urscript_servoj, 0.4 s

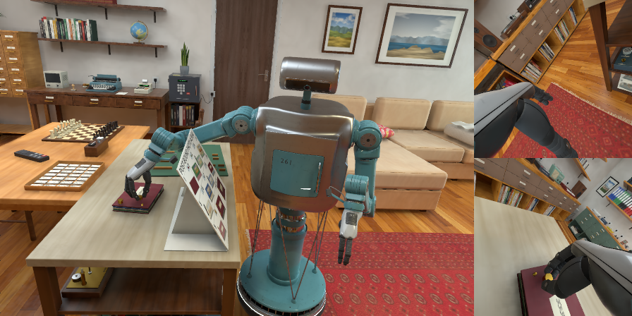R joints -2 62 27 118 41 -87 48, 446 -530 856, 0 0 -100, 78 -63 0, 11, tips 15 32 124, 24 57 126, 7 58 125. L joints 6 11 -13 144 1 -108 17, 368 195 760, -17 0 -99, -99 0 17, 96, tips 15 12 123, 21 -106 124, 4 -106 125. Torso joints 199. Base. Camera 1287 37 1388, -91 -23 -36, -27 96 6
servoj([-0.0278, 1.0825, 0.4685, 2.0555, 0.7139, -1.5127, 0.8452]) # right
rq_move(226) # right
set_thumb([0.015, 0.032, 0.124]) # right
set_index([0.024, 0.057, 0.126]) # right
set_middle([0.007, 0.058, 0.125]) # right
servoj([0.1048, 0.1850, -0.2259, 2.5121, 0.0232, -1.8837, 0.2979]) # left
rq_move(0) # left
set_thumb([0.015, 0.012, 0.123]) # left
set_index([0.021, -0.106, 0.124]) # left
set_middle([0.004, -0.106, 0.125]) # left
set_torso([0.199])
set_base([0.000, 0.000, 0.0000])

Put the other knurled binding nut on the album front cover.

servoj([0.0505, 1.1122, 0.3413, 2.0605, 0.6947, -1.5134, 0.9209]) # right
rq_move(255) # right
set_thumb([0.016, 0.045, 0.120]) # right
set_index([0.022, 0.050, 0.123]) # right
set_middle([0.006, 0.052, 0.123]) # right
